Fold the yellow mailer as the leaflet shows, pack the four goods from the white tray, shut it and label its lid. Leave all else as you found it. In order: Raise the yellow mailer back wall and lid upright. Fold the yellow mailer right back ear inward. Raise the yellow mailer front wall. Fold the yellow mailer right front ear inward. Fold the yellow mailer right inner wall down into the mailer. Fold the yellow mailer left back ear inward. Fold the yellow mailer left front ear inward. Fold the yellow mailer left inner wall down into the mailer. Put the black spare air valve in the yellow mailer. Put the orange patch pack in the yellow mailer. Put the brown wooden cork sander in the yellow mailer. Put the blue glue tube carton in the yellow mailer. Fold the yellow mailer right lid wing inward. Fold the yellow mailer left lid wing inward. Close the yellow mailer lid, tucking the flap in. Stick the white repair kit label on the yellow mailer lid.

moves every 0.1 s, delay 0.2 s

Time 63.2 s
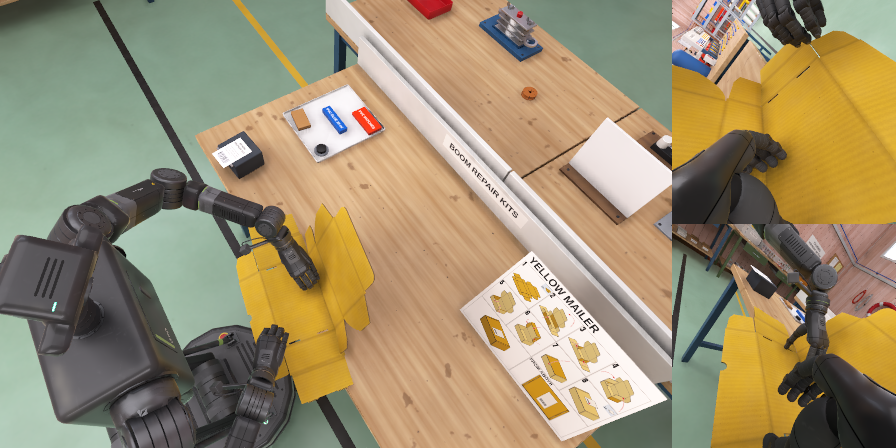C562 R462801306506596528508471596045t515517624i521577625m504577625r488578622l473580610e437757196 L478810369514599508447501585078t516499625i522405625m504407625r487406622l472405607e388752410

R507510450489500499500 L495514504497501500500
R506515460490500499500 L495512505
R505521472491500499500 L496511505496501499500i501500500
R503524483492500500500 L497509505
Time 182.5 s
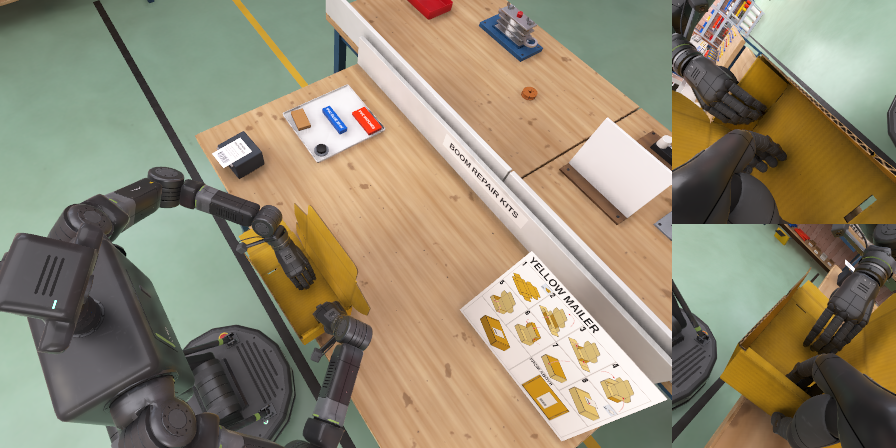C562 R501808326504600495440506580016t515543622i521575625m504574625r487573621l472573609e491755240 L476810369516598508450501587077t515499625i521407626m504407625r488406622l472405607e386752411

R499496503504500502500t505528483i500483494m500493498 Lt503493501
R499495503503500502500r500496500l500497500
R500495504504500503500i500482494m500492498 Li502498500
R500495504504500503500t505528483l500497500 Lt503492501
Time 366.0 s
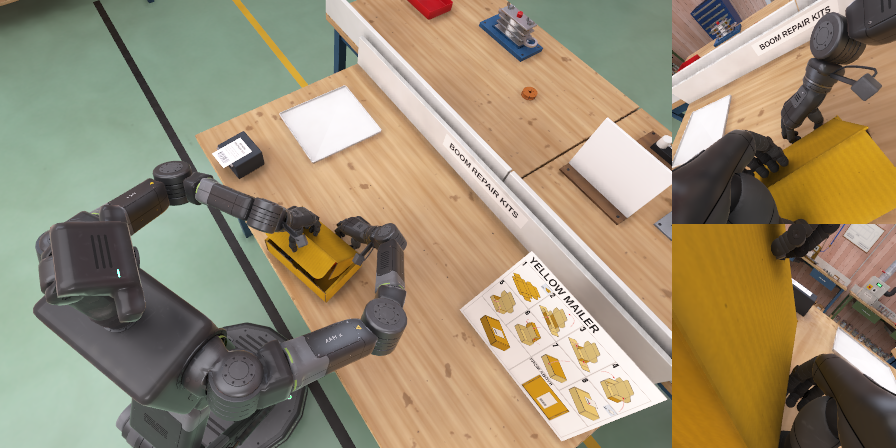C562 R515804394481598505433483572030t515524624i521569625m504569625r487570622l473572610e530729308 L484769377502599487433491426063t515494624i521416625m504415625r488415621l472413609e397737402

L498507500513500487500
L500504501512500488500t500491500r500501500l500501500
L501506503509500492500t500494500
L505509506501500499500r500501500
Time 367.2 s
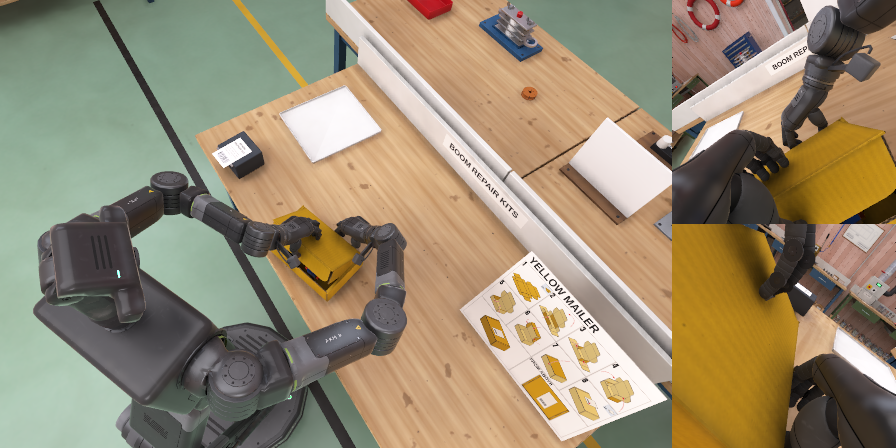C562 R515804394481598505433483573030t515524624i521569626m504569625r487570622l473572610e530729308 L486778380516599502433512426061t515493624i521418625m504416625r488420621l473419609e393744401

L498505500503500498500t500495500
L495513496506500495500t500494500i500501500r501501500
L494516495506500494500t501492500i500502500m500501500
Ri500500499 L496510497
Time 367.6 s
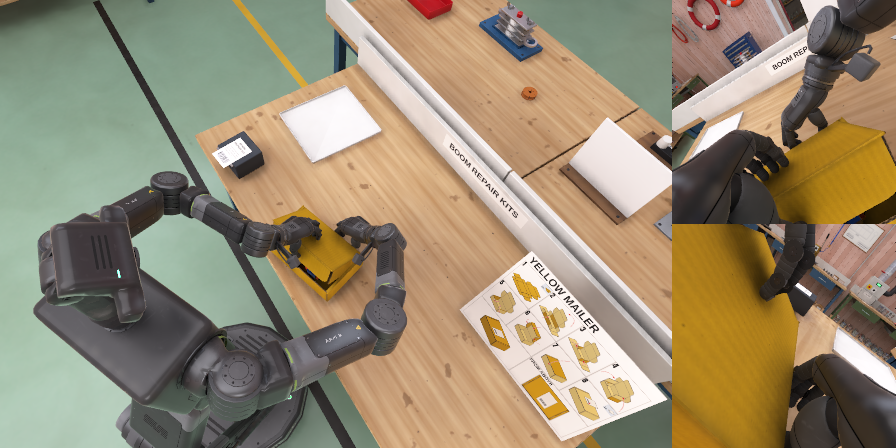C562 R515804394481598505433483573030t515524624i521569626m504569625r487570622l473572610e530729308 L485779379517598504433514427063t515494624i521417625m504416625r487419621l473419609e392745400

Lt501491500i500502500r500501500
hold
Ri500501500
Rt500501500 L499502500501499500500
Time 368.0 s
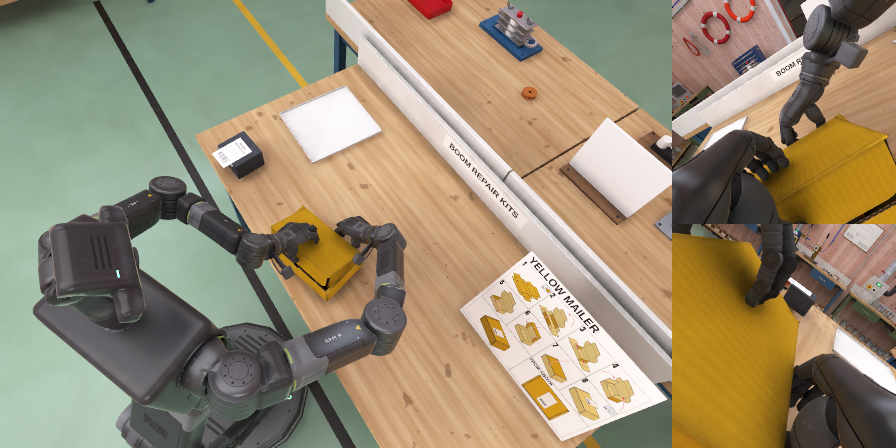C562 R515804394481598505433483573030t515524624i521569625m504569625r487570622l473572610e530729308 L484782378522597508434521428063t515494624i521418625m504415625r487419621l473419609e391747399

L497508496504499499500e502503496
L496514490507498498500t500492500i500501500e504508492
L496515485507498501500r500501500
Ri501501501 L497512484505497505500i500502500m501504500
L498509488499498509500t501495500m501503500
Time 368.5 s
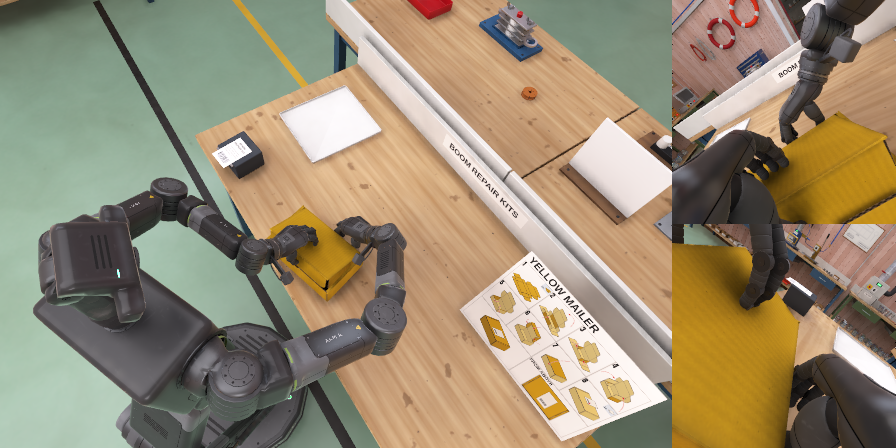C562 R514804394481598505433483572029t515525624i521569625m504569625r487570622l473572610e530729308 L483785376523596515436527428062t514493624i521417625m504413625r487418621l473419609e392750396

L497508492493499511500t501496500i500503500m500504500l500502500
L497507497489500511500t500504500i500497500m500501500r500496500l500497500
Ri500499500 L498506499489500510500t500504500m500501500
L499506500492500507500
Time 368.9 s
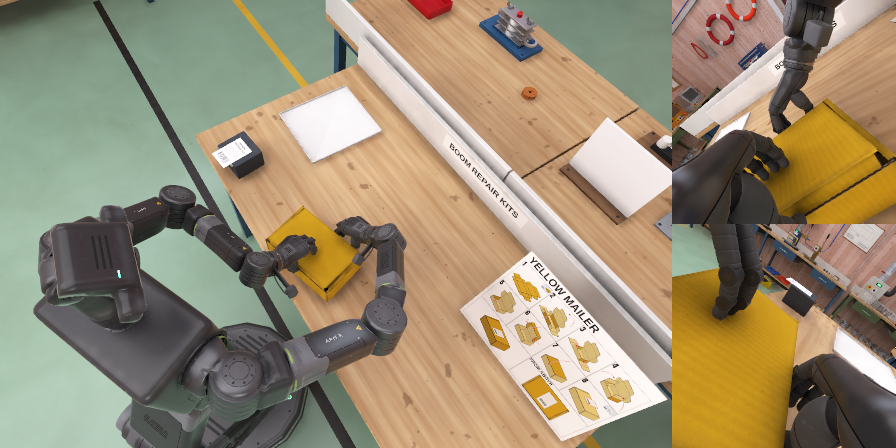C562 R515804394481598505433483572030t515525624i522571626m504569625r487570622l473572610e530729308 L482789371511599513435517426054t515486624i521419625m504415625r487419621l473419609e396751394

L499504500i500499500m500502500l500497500
hold
Ri499499499 L499499500l500498500
Lm500503500
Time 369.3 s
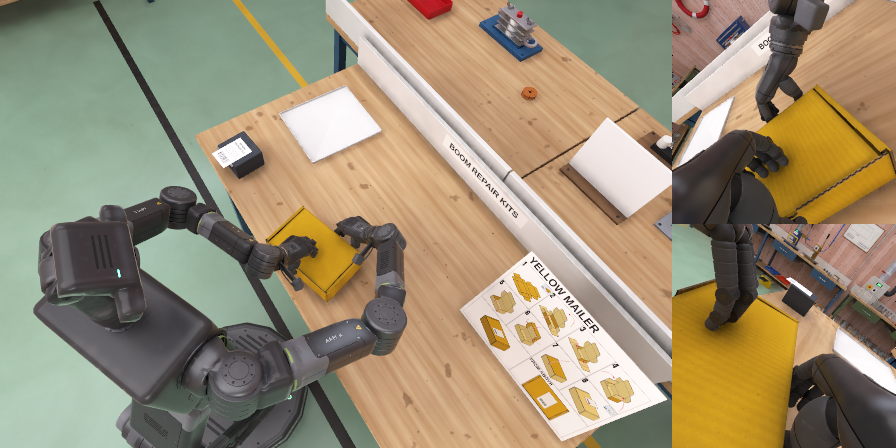C562 R514804394481598505433483572030t515525624i521570626m504569625r487570622l473572610e530729308 L482791371503600504434505425060t515490624i521415625m504414625r487415621l472414609e397751393

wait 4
R498499500 L498502501
R497499501 L498505502499500501500
hold
L497505501m500500501
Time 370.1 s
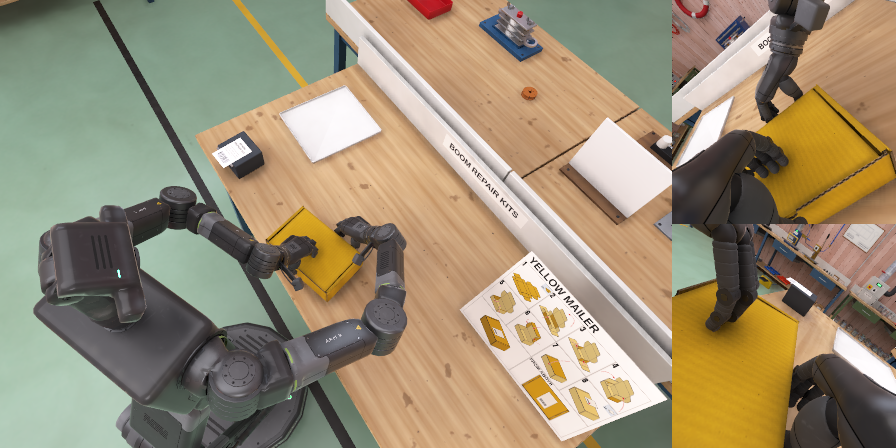C562 R514804394481598505433483572029t515525624i520569625m504569625r487570622l473572610e530729308 L482791371504600504434505425059t515490624i521416625m504417625r487415621l472413609e397751394

Ri501501501 Lm500499501
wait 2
Lm499498501
hold
R498500501
Lm499497501
Ri500500499
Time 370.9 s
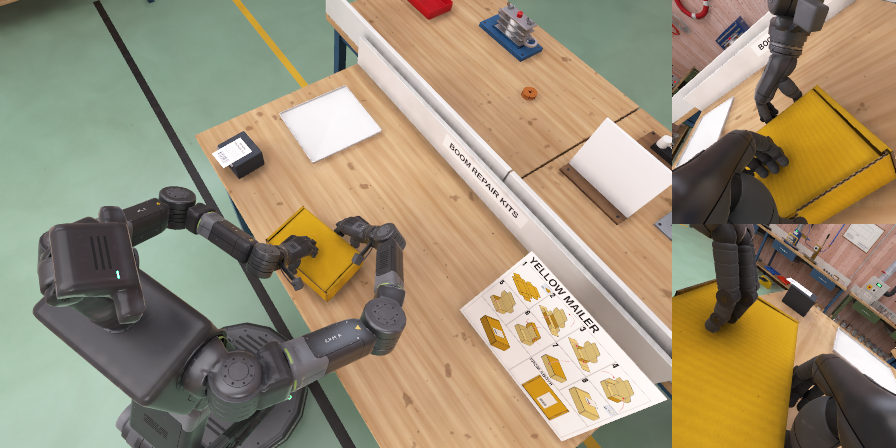C562 R514804395481598505433483572029t515525624i521569626m504569625r487570622l473572610e530729309 L482791371504600504434505425059t515490624i521416625m504417625r487415621l472413609e396751394

hold
Lm500496501
Lm500496502
L498505501e497507495
Lm499496502e494517487
Ri499500501 Lm499495502e491526479
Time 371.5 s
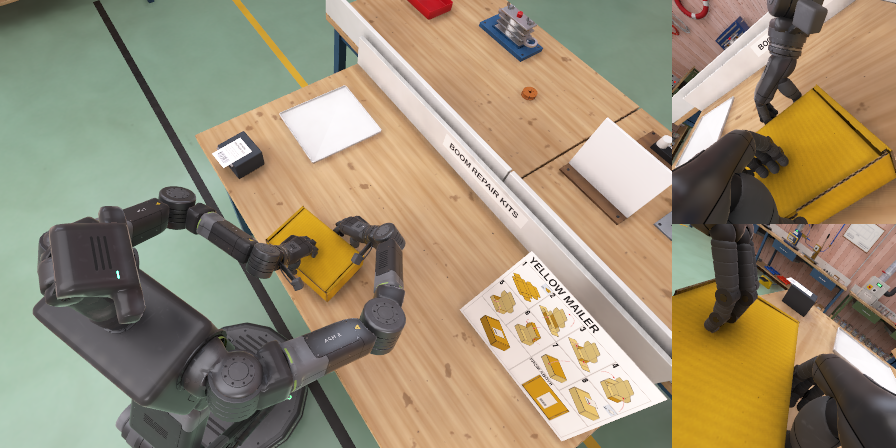C562 R514804395481598505433483572029t515525624i521569625m504569625r487570622l473572610e529729309 L482791371504600504433505425059t515490624i521416625m504417625r487415621l472413609e396751393

Le490529474
L498505501499500501500i500499500e490528472
Rt500498500i500501500m500502500r500501500l500502500 L498504501t500498500i500501500m500499501r500502500l500502500e492525472
R501497501t500493500i501507500m500507500r500507500l500507500 L497495501t500492500i500507500m500506501r500507500l500507500e497516480
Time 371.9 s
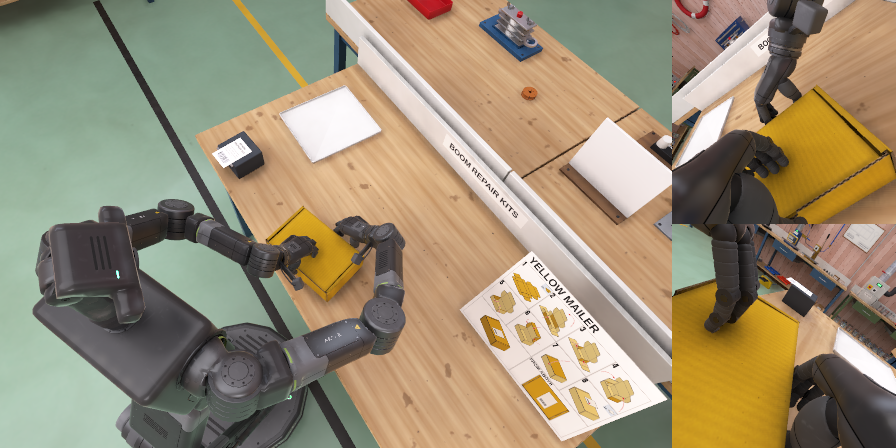C562 R514804395481598505433483572029t515525624i520569626m504569625r487570622l473572610e529729309 L482791371504600504434505425059t515490624i521416625m504417625r487415621l472413609e393761384

R504494503t500487500i501512500m500513500r500513500l500510500 L497482501t500488500i500512500m500512500r500512500l500512500
R506491503t500487500i501513500m500513500r500513500l500510500 L493469507501500499500t500488500i500512500m500512500r500512500l500511500
R505489502500499500500 L485464515502501497500t500490500i500512500m500508499r500511500l500511500
R505485500l500505499 L473475529504501495500t500496500i500505500m500506500r500505500l500505500
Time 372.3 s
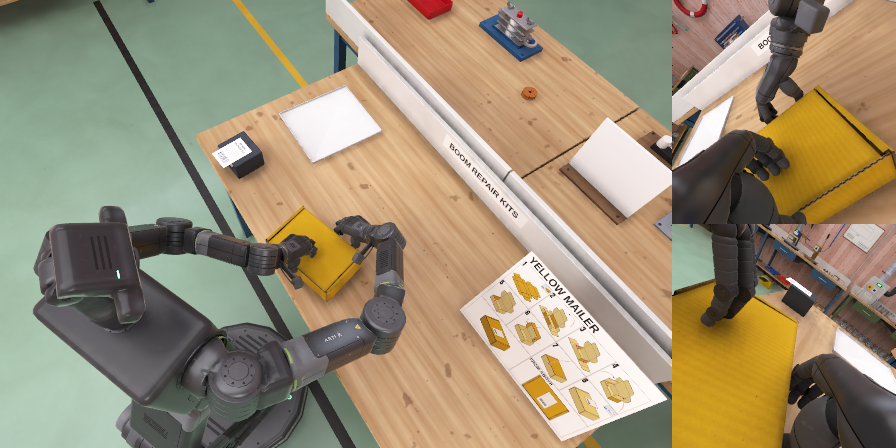C562 R515803395481598505433483572047t515516625i521578626m504578625r487579622l473580610e529728309 L482787372503600503434504425042t515482624i521425625m504425626r487424621l472423609e393764380

R505480499 L463488540506502493500t500498500i500504500r500504500l500504500e450495526
R504477497t500499500 L457498546507502492500t500501500m500501500e435493526
R504474496 L456500548508502492500t500491498i500507499m500502499
R504473495 L456500549508502492500t500497500i500501500m500501500
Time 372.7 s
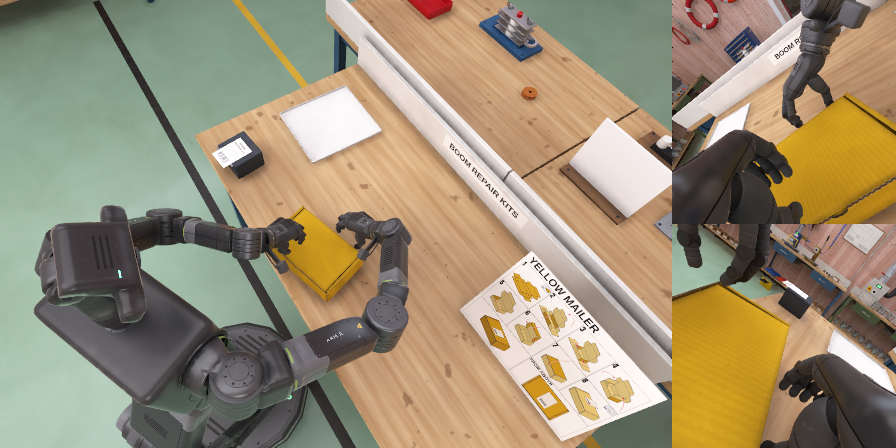C562 R518797396481598505432483572059t515510624i521584626m504584625r487585622l473586609e531725308 L471779384510599510433514427028t515475624i521433626m504433625r487432621l472430609e376762389

R505473495 L457500547508503492500t500493499i500504499m500503500
R504477492498502500500 L457500547508503491500t500502501i500497500m500500501e428475507
R502479490497504499500e509482489 L457501548508502491500e430469503
R499485485495506499500e509482485 L457501548507502491500m500499500
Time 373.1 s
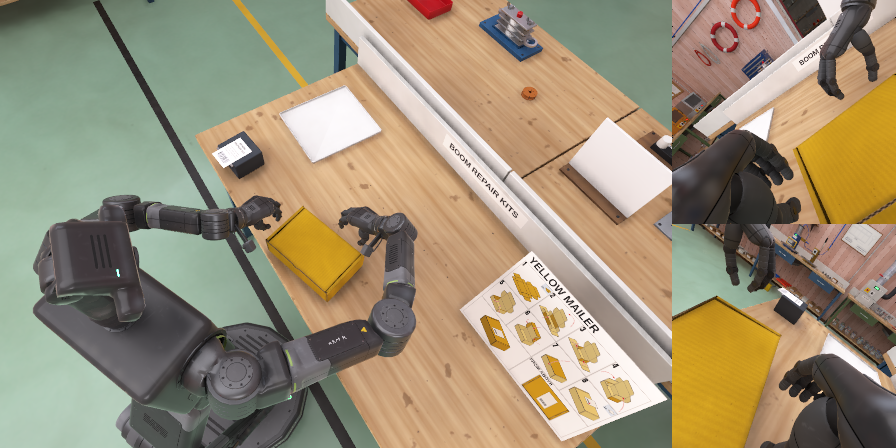C562 R520787394481598505433483572060t515509624i521584626m504584625r487585622l473586609e535720304 L454779404522596520432529432019t515470624i521437625m504435625r487433621l472431609e347755393

R497488482493508500500e509481484 L457500548507502491500
R497493479491510500500 L457501548508503491500
R496494478491510500500 L457501547508503491500
R496494478491510499500 L458500547508502492500
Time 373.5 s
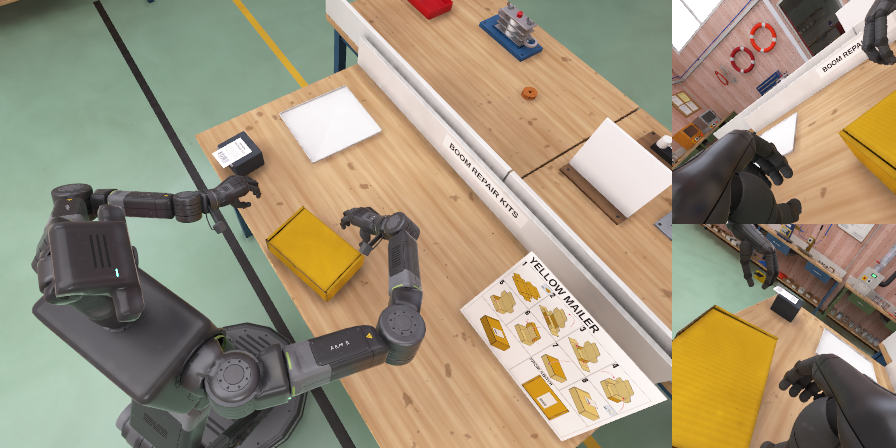C562 R520782388482598499440490579060t515509624i521584626m504584625r487585622l473587609e539712298 L437780423534590529435544438023t515472624i521434625m504434625r487433621l472431609e323742391

R496494478491510499500 L459500547508502491500
R496494478491511499500 L459500547508503491500
R496494477491511500500 L459501547508503491500
R496494478491510500500 L459501547508502492500
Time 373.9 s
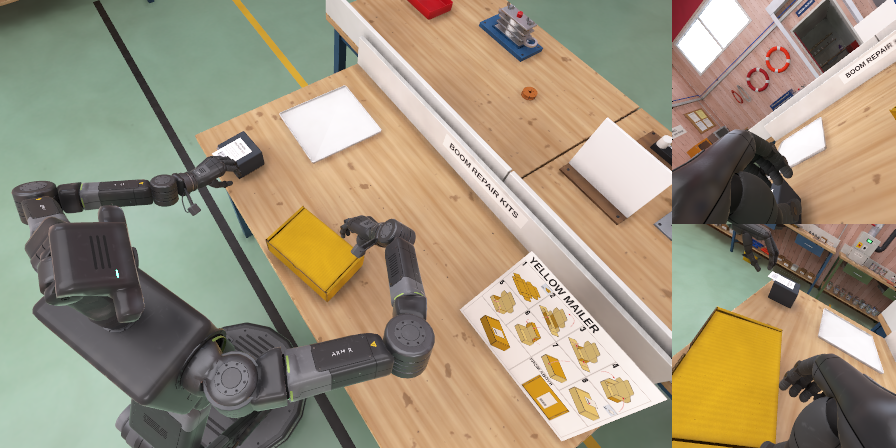C562 R518779379482598489452501587060t515509624i521584626m504584625r487585622l473587609e541706291 L420780443545581537439558446024t515472624i521434625m504434625r487433621l472431609e311736384

R497494478491510500500 L459501546508502492500
R498496485493507500500 L470500533506501494500
R499498493e500491499 L486499514
Re500495501 L499498502
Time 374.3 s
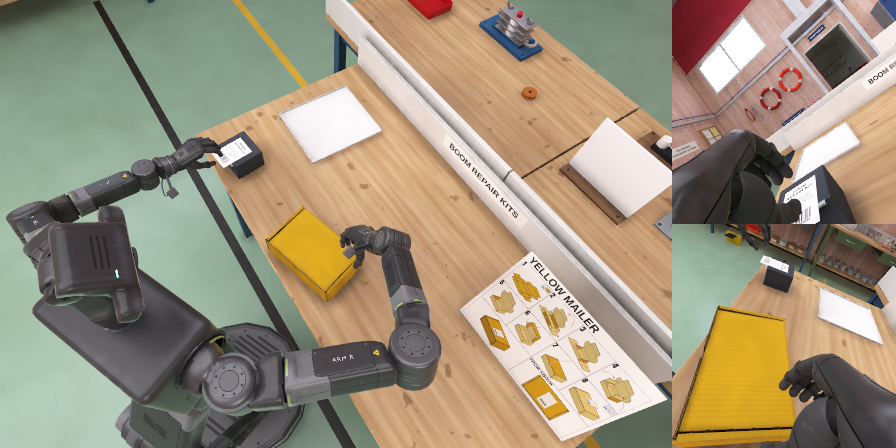C562 R517777370481596480465512593060t515509624i521584626m504584625r487585622l473587609e542701286 L404780461554572544444570455024t515472624i521434625m504434625r487433621l472431609e313749374

R501499500500500500500 L502498499500500500500
hold
hold
hold
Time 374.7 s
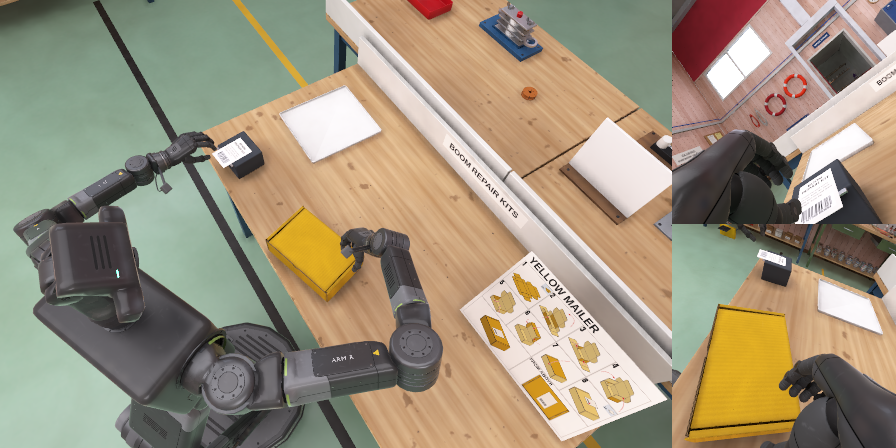C562 R517778369480596478466514593060t515509624i521584626m504584625r487585622l473587609e542700287 L402781463555571544445571456024t515472624i521434625m504434625r487433621l472431609e313750374

R500500499
R501500498 L501499500
hold
hold
hold
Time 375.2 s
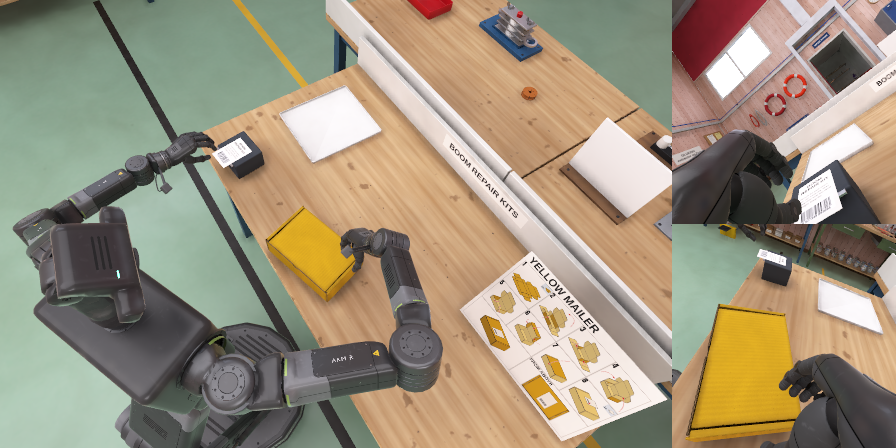C562 R517777369480596478466514593060t515509624i521584626m504584625r487585622l473587609e542700286 L402780463555571544445571456024t515472624i521434625m504434625r487433621l472431609e313750374

L503510501
L506522504
L508528504
L506523504
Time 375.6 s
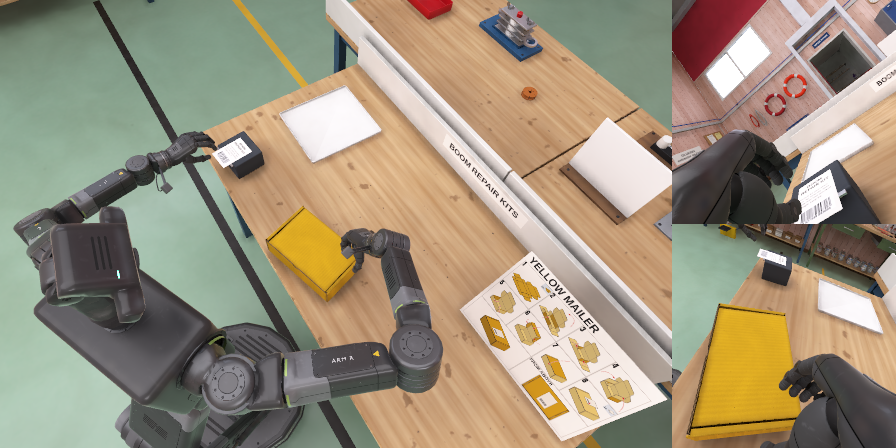C562 R517777369480596479466514593060t515509624i521584626m504584625r487585622l473587609e542700286 L403783463555571544445571456024t515472624i521434625m504434625r487433621l472431609e316753374

L504518503
L503513503
L505508504
L507503505
